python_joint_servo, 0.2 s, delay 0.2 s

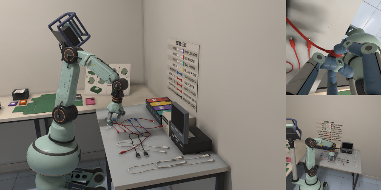R joints 36 -6 118 2 70 152, 244 -187 82, -24 4 -97, -96 16 24, 19, tips 0 28 102, 12 3 133, -12 2 133. Torso joints 74. Base. Camera 96 -1614 710, 22 93 -30, 97 -24 -2
arm.servo_j([0.631, -0.097, 2.054, 0.028, 1.218, 2.659])
arm.gripper.move(0.019)
arm.move_thumb(0.000, 0.028, 0.102)
arm.move_index(0.012, 0.003, 0.133)
arm.move_middle(-0.012, 0.002, 0.133)
torso.move(0.074)
base.move(0.000, 0.000, 0.000)

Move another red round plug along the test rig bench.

arm.servo_j([0.629, -0.097, 2.053, 0.027, 1.218, 2.661])
arm.gripper.move(0.005)
arm.move_index(0.001, 0.001, 0.127)
arm.move_middle(-0.001, 0.001, 0.126)
base.move(0.009, 0.007, 0.000)
